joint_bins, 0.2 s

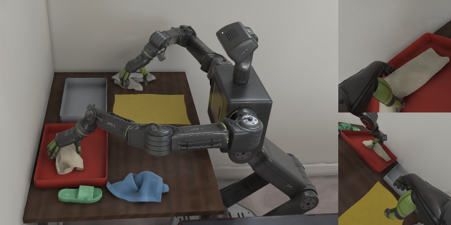R joints 103 72 -78 129 -98 81 -133, 409 -246 965, 0 -1 -100, 98 21 0, 70, tips 15 5 124, 21 89 125, 4 89 125, -13 90 121, -27 91 108. L joints 92 11 -101 59 61 -55 61, 693 47 828, 10 0 -99, -99 0 -10, 83, tips 15 2 124, 21 -96 125, 4 -96 125, -13 -97 122, -27 -94 108. Torso joints 286. Base. Camera 505 1388 1935, -13 -82 -56, -99 12 6

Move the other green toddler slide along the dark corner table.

128 128 128 128 128 128 128 185 128 128 128 128 128 128 128 128 128 128 128 128 128 128 128 128 128 128 129 128 128 128 235 128 129 128 128 127 128 128 127 128 128 127 128 128 127 128 128 128 128 128
